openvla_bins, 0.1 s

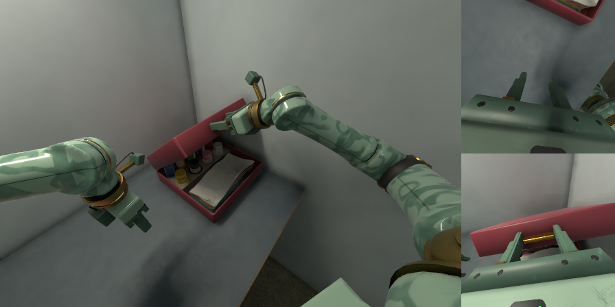R -24 -95 517, -70 -1 71, 61 -53 59, 60. L -223 162 424, 4 70 72, 86 34 -38, 46. Camera 565, 0 -75 -66

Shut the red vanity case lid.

129 129 128 128 128 128 129 128 128 128 128 128 128 107
